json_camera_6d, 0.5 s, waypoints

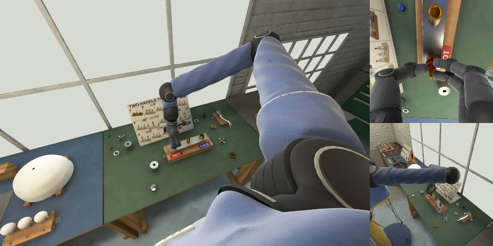R -72 122 882, -1 70 71, 37 66 -65, 9, tips 0 -18 158, 15 13 160, -15 14 160. Base. Camera 827, 0 -70 -71
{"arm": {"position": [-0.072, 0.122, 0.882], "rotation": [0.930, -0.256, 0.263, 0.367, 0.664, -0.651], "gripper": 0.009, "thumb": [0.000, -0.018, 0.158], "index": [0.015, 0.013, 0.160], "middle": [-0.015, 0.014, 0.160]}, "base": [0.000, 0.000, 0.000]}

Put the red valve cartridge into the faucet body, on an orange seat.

{"arm": {"position": [-0.070, 0.131, 0.891], "rotation": [0.930, -0.257, 0.263, 0.368, 0.664, -0.651], "gripper": 0.000, "thumb": [0.000, -0.015, 0.156], "index": [0.015, 0.011, 0.158], "middle": [-0.015, 0.010, 0.158]}, "base": [0.000, 0.000, 0.000]}
